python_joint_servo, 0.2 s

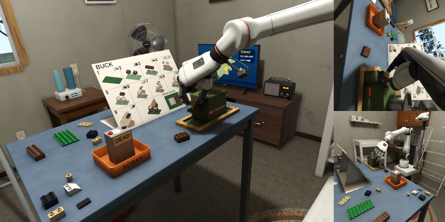R joints -10 -10 113 2 36 -68, 610 103 112, 39 -31 -86, 62 78 0, 10, tips 22 43 177, 22 87 178, 9 63 92, -14 60 83, -31 58 75. Torso joints 251. Base. Camera 70 690 398, 71 -60 -37, -67 -74 -9
arm.servo_j([-0.176, -0.174, 1.978, 0.027, 0.627, -1.185])
arm.gripper.move(0.010)
arm.move_thumb(0.022, 0.043, 0.177)
arm.move_index(0.022, 0.087, 0.178)
arm.move_middle(0.009, 0.063, 0.092)
arm.move_ring(-0.014, 0.060, 0.083)
arm.move_little(-0.031, 0.058, 0.075)
torso.move(0.251)
base.move(0.000, 0.000, 0.000)

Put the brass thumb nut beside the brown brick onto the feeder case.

arm.servo_j([-0.175, -0.172, 1.986, 0.036, 0.616, -1.189])
arm.gripper.move(0.000)
arm.move_thumb(0.023, 0.049, 0.175)
arm.move_index(0.023, 0.081, 0.177)
arm.move_ring(-0.014, 0.060, 0.082)
arm.move_little(-0.030, 0.058, 0.075)
